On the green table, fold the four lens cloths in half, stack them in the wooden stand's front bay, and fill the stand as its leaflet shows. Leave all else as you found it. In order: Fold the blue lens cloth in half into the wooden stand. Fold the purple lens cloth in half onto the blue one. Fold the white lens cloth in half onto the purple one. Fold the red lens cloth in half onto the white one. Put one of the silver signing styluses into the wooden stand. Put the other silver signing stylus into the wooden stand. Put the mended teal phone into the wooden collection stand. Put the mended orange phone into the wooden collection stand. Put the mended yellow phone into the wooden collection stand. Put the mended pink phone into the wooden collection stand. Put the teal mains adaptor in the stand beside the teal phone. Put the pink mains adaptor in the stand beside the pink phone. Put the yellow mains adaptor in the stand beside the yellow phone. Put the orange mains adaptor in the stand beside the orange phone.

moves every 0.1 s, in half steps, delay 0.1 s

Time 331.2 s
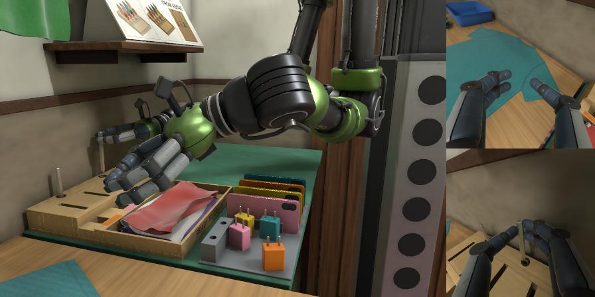C514 R420548469405516475475500597005t500488645i512510646m488510647e551523522 L466536353422550461455500590030t500524646i512477647m488477647e567525427

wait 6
R502500502
R499502506
R499506508
R499506508
R500508504
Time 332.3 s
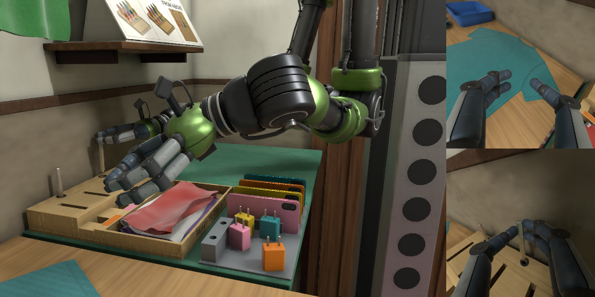C514 R419549470405516475475500597005t500488645i512510646m488510647e550523522 L466536353422550461455500590030t500524646i512477647m488477647e567525427

R500508502
R502510502
R502512502
R502512500
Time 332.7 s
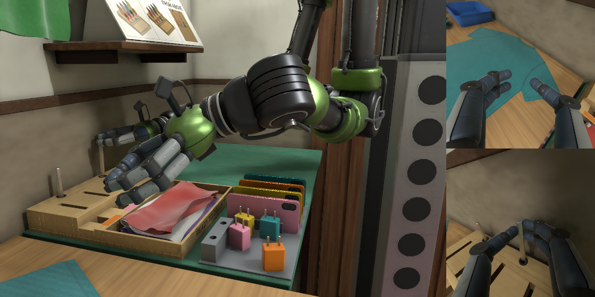C514 R419550470405516475475500597005t500488645i512510646m488510647e550523522 L466536353422550461455500590030t500524646i512477647m488477647e567525427

R502512500
R502514500
R502514500
R502514502
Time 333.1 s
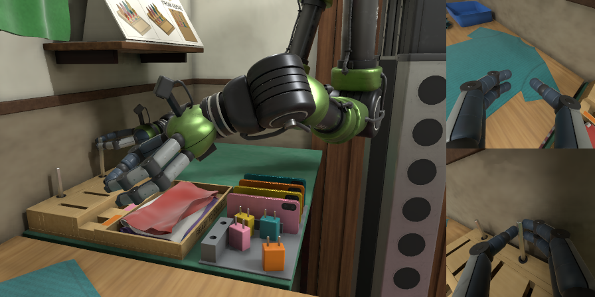C514 R419553470405516475475500597005t500488645i512510646m488510647e549522522 L466536353422550461455500590030t500524646i512477647m488477647e567525427

R502514502
R504514502
R502514500
R502514500
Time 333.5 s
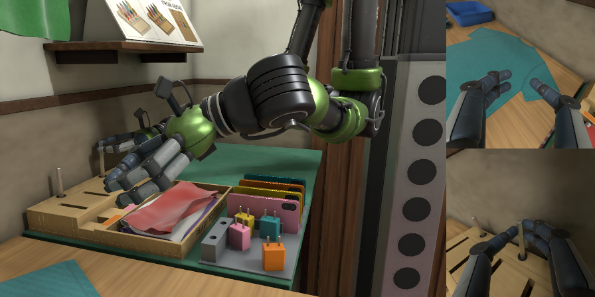C514 R419555470405516475475500597005t500488645i512510646m488510647e549522522 L466536353422550461455500590030t500524646i512477647m488477647e567525427

R502514500
R502514500
R502514502
R502514502
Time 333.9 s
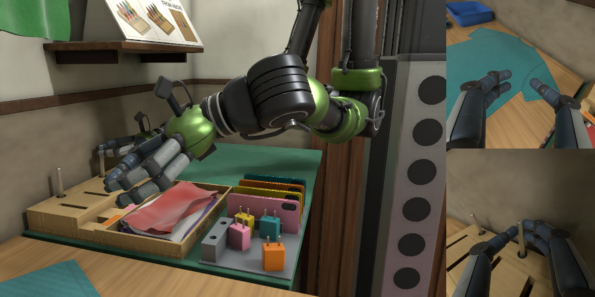C514 R419558470405516475475500597005t500488645i512510646m488510647e548522521 L466536353422550461455500590030t500524646i512477647m488477647e567525427

R502512502
R502514500
R502514500
R502514500
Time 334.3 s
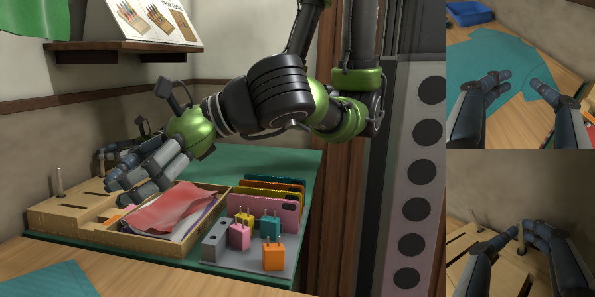C514 R419560470405516475475500597005t500488645i512510646m488510647e547522521 L466536353422550461455500590030t500524646i512477647m488477647e567525427

R502514502
R504512502
hold
hold
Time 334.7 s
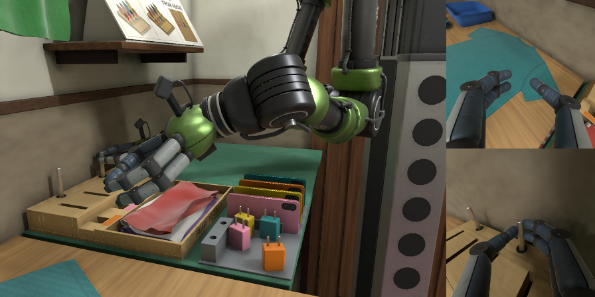C514 R419562470405516475475500597005t500488645i512510646m488510647e546521521 L466536353422550461455500590030t500524646i512477647m488477647e567524427

R502498502
hold
hold
hold
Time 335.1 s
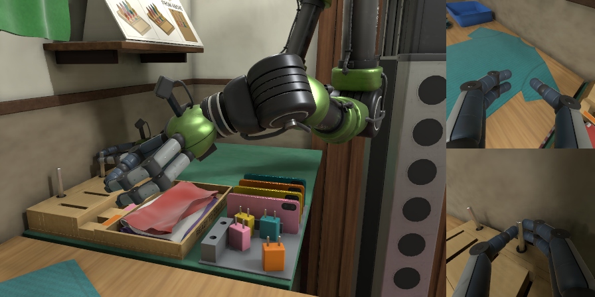C514 R419562470405516475475500597005t500488645i512510646m488510647e546521521 L466536353422550461455500589030t500524646i512477647m488477647e567525427

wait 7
Rt500505498i500496498m500496499
Rt500501500i500499500m500499500
Rt500499500i500501500m500501500
Rt500497500i500503500m500503500
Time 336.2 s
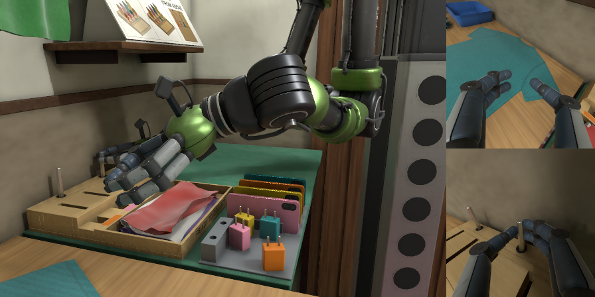C514 R419562470405516475475500597006t500487646i512511647m488511647e546522521 L466536353422550461455500590030t500524646i512477647m488477647e567525427

Rt500496500i500504500m500504500
R502498500t500494500i500506500m500507500
hold
Ri500504500
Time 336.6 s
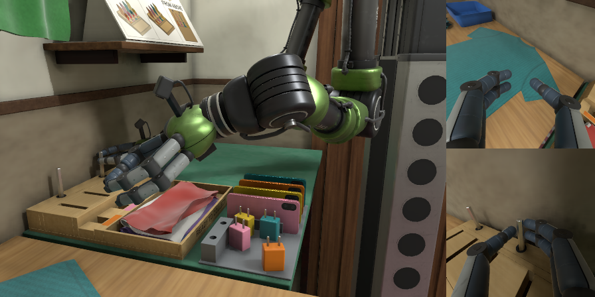C514 R419562471405516475475500597016t500482646i512515647m488516647e546522521 L466536353422550461455500590030t500524646i512477647m488477647e567525427

hold
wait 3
R508498503
R516496504500500502500
R525494507
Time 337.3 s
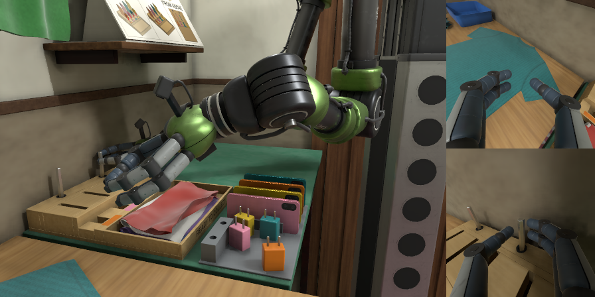C514 R420562470405516475475500597021t500480646i512518647m488518647e547522521 L466536353422550461455500590030t500524646i512477647m488477647e567525427

R533492510 L502498502
R541492512 L497500512498504502500
R549490513500500500500 L489500523498510504500
R557488514500500498500 L480504540495520506500
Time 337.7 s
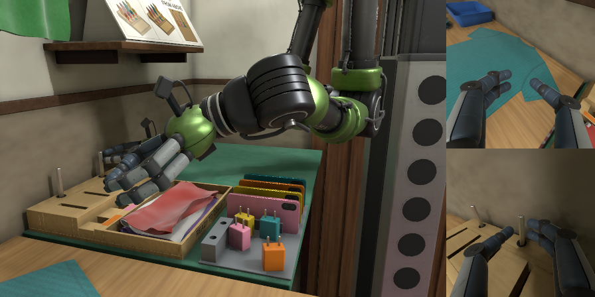C514 R425561472405516475475500597021t500480646i512518647m488518647e554523523 L466536354422549462456500590030t500524646i512477647m488477647e568524427

R563486515501502494500 L472506553493526509500
R567486515501504490500 L467508567491534511500
R571486518504506484500 L463508579491538513500
R574484522504510480500 L464508587490540515500
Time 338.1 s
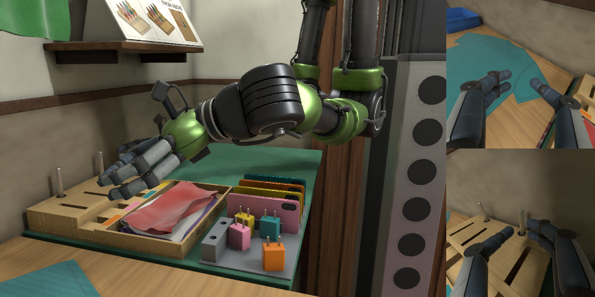C514 R434559474405520476476500597021t500480646i512518647m488518647e566525526 L461537363415544472470502595030t500524646i512477647m488477647e568524427

R577482528502512478500t500501500 L468506591490542519500i500501500m500501500
R577478532500516478500 L472506594490540519500
R575474534498520478500 L476504594492540521500
R571468536496522477500 L480502594491540523500
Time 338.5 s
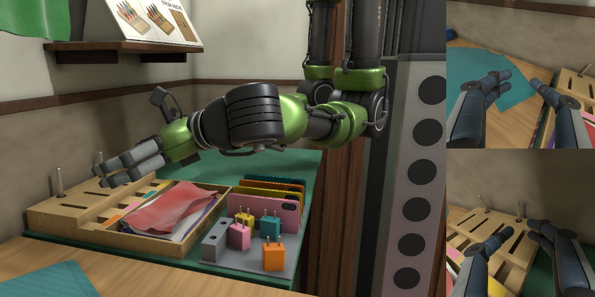C514 R447557478407532483483502598020t500481646i512518647m488518647e579525529 L455538377407534490492506599029t500524646i512478647m488478647e570524427

R566466537494522479500 L484500595493540523500t500499500
R561466535494522479500 L490498593493538523500
R557468532492520479500 L494496594495538526500
R555472528492518479500 L498496592497536526500
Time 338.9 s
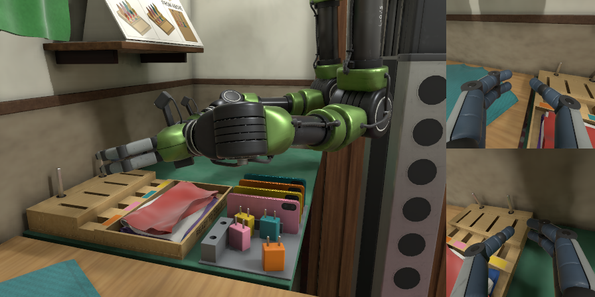C514 R457552484410543493495506600020t500481646i512518647m488518647e589524533 L452538393403522509512510599028t500523646i512478647m488478647e571524426

R557478526492516477500 L502494591497536528500
R559484527495516473500 L506492589499534528500
R561490527495516471500 L511490588499534530500
R565496531497518468500 L515490586501532530500
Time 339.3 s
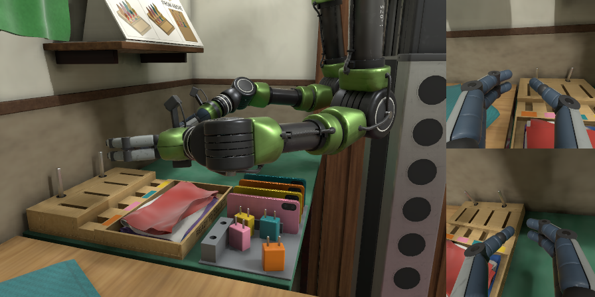C514 R466549489416555499505509599020t500481646i512518647m488518647e596522536 L452537408404507528529515595028t500523646i512478647m488478647e571524425

R567502533500520466500 L519488583503530530500
R570506540500524462500 L524488579505530531500
R572510542502526462500 L528486577505528531500t500499500m500501500
R568512544502528462500 L530486574505528533500i500501500
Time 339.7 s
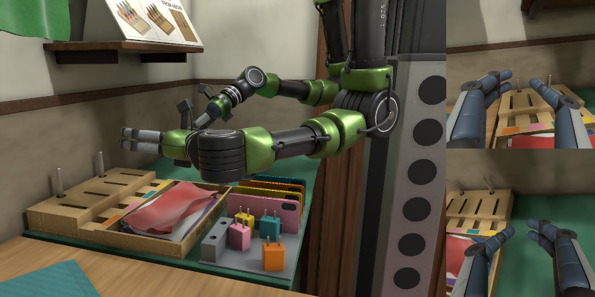C514 R477550494429570507518508598020t500481646i512518647m488518647e601520539 L455535422411491544541520589028t500523646i512478647m488478647e572524424

R562512543504528466500 L533486570506526533500
R550512538503524470500 L534486562507524531500
R537508528502520478500 L532486554507520527500
R524506519502514486500 L526488539506514521500
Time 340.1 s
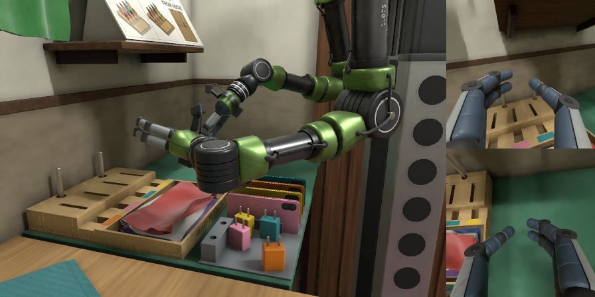C514 R487552501444581517532502595020t500481646i512518647m488518647e603519540 L461532433421474555550525583026t500522646i512479646m488479647e573524423

L521492528504510517500
L512496515503506510500
L507498509
hold
